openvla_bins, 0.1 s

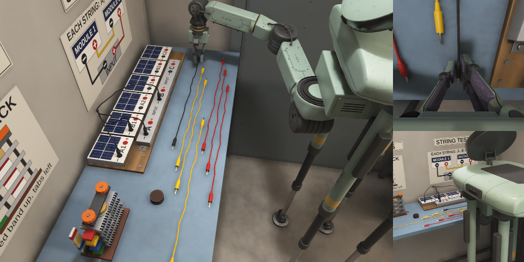R 10 -339 1379, 1 68 74, -99 -12 12, 11. Camera 806, -1 -68 -74

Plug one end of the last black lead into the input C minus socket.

128 127 127 128 129 128 17
